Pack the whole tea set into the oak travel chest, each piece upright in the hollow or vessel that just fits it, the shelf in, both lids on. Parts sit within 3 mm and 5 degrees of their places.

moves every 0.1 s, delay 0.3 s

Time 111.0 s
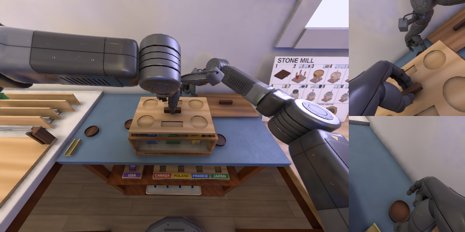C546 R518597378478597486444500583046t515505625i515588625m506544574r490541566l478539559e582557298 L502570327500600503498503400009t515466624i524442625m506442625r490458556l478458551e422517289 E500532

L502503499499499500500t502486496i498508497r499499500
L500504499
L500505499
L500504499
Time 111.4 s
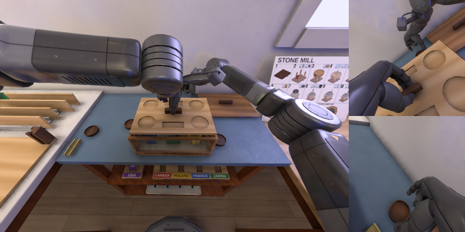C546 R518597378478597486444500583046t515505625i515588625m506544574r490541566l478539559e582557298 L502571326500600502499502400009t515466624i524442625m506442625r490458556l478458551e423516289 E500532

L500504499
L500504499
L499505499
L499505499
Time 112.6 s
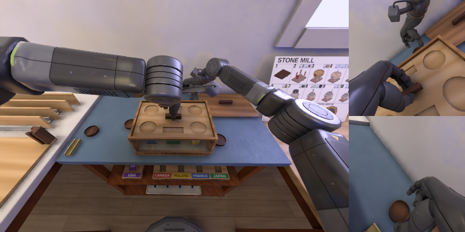C546 R518597378478597486444500583046t515505625i515588625m506544574r490541566l478539559e582557298 L502578327500600502499502400009t515466624i523442625m506442625r489457556l478458551e423520291 E500532

L500504498
L500503499e501499500
hold
L499499499
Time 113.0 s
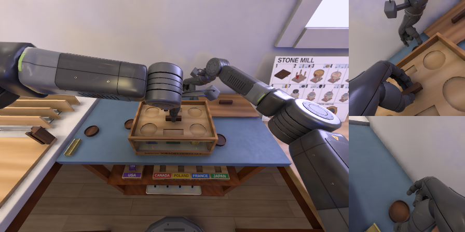C546 R518597378478597486444500583046t515505625i515588625m506544574r490541566l478539559e582557298 L502581327500600502499502400009t515466624i523442625m506442625r489457556l478458551e424521291 E500532

hold
hold
R499508499 Lt501488496i499506498m500505498
R499516499t500502500i500496500 L500499500t501496499i500502499m500502499
R499519498t500507500i500491500 L500500500t500501500i500499500m500499500
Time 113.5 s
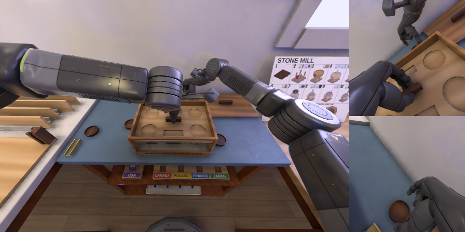C546 R518597378478597486444500583046t515505625i515588625m506544574r490541566l478539559e582557298 L502582327500600502499502400009t515466624i523442625m506442625r489457556l478458551e424520291 E500532

R499514499t500511500i500488500 Lt500501500i500499500
Rt500510500i500495500 Lt500501500i500498500m500498500
R500502499t500498500 Lt500502500i500498500m500497500
Rt500502500i500495500 Li500498500
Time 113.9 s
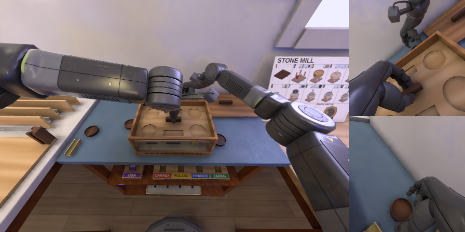C546 R518603378478597486444500583041t515508625i515584625m506544574r490541566l478539559e581560298 L502582327500600502499502400011t515468624i524442625m507441625r489457556l478458551e424521292 E500532

Rt500508499i501488499m500500497r500500497l501500498 Li500497500m500497500r500500501l500500501
Rt501514498i502485498 Lr500502503
Rm500500497r500500497l501500497 Li500498500r500501503l501503503
Rt501516498i501485498m500500497r500500497 Lr500502506l501501503
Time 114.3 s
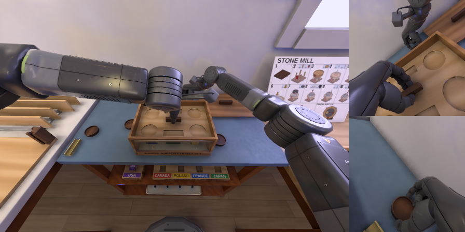C546 R518605378478597486444499583035t515511625i515579625m506544574r490541566l478539559e581561298 L502582327500600502499502400016t515470624i524439625m507438625r489457556l478458551e424521292 E500532

R499492498m500500497l501500498e498493501 L500492499r500500504
R499482498m500500497r500500497l500500498e498488502 L500480499r500500504l500500502
R499466498500499500500m500500497l500500498 L489472499501503500500r500500502
R498455495500498500500m500500497r500501497l500500498 L471473499500508501500r500500502l500500502
